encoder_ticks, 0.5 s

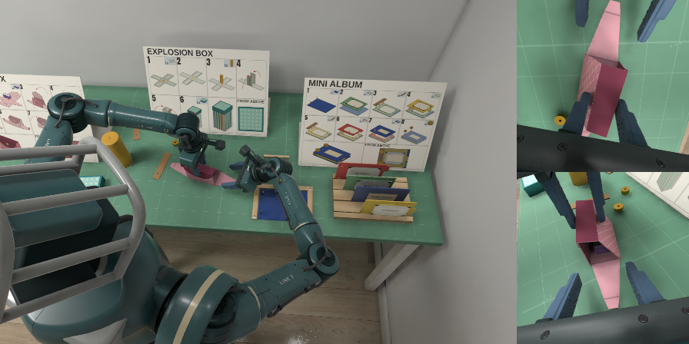R joints 55 30 -68 79 -73 58 -68, 491 -9 48, -8 79 -61, 99 11 0, 63. L joints 90 26 -105 92 -91 76 -17, 471 89 70, 0 1 -100, -99 -11 0, 36. Torso joints 383. Base. Camera -4 -377 1056, 46 24 -85, 43 -90 -3
2669,2389,1274,2945,1221,2713,1275,63,3074,2339,856,3097,1018,2911,1852,36,383,0,0,2048

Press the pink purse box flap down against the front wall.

2669,2389,1273,2944,1221,2713,1275,63,3070,2331,859,3065,1022,2912,1828,33,383,0,0,2048
